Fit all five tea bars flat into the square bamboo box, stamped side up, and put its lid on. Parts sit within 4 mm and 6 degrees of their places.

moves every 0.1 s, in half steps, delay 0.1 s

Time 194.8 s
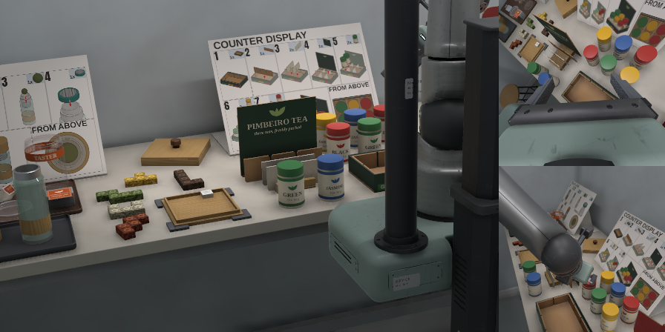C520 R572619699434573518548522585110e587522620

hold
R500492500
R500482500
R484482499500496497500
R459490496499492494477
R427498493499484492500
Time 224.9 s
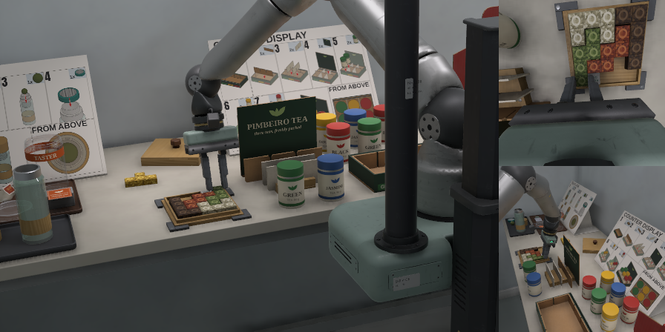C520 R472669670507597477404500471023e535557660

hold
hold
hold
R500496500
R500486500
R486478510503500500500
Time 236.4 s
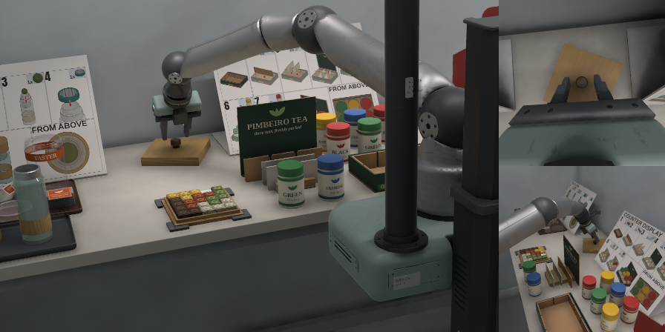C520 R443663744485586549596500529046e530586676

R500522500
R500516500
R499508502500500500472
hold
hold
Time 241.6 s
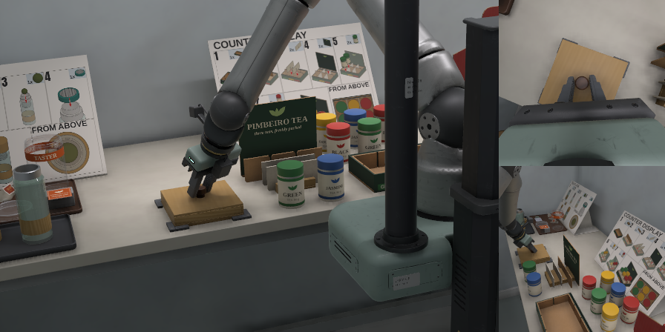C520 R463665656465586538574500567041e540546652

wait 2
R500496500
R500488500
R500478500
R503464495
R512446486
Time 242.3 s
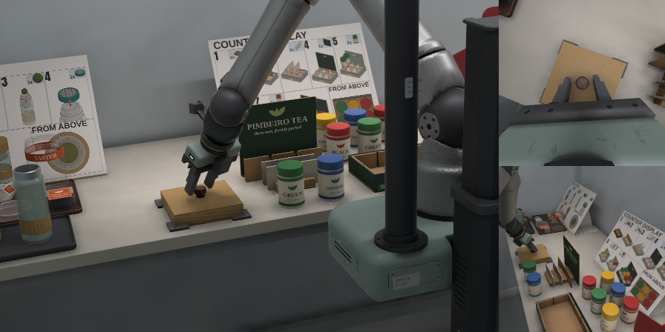C520 R463662656465586538574500567042e541544650

R524436476500500500528
R532438464
R534448462
R524466473
R515482486
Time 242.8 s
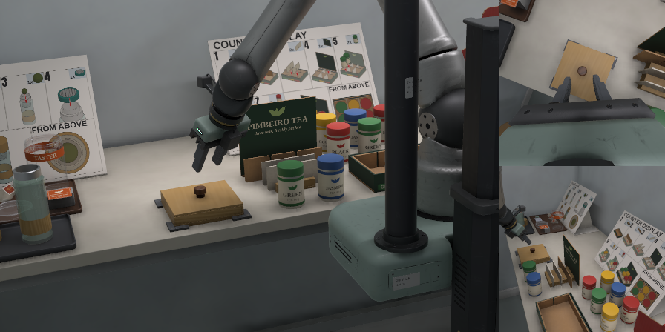C520 R469647648465585538574500567042e553532638

R505494493
R501498498
hold
hold
hold
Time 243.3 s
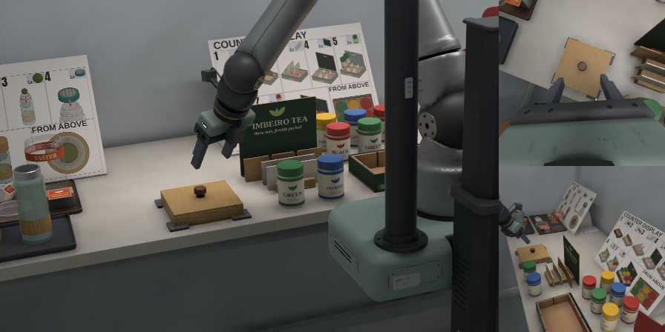C520 R471644646465586538574500567070e555530635

hold
hold
hold
hold
hold
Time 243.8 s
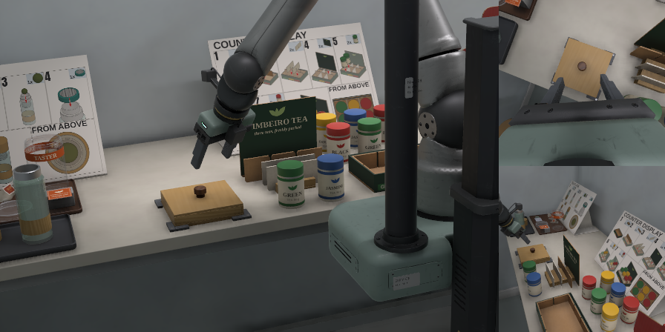C520 R471644646465586538574500567070e555530635

done
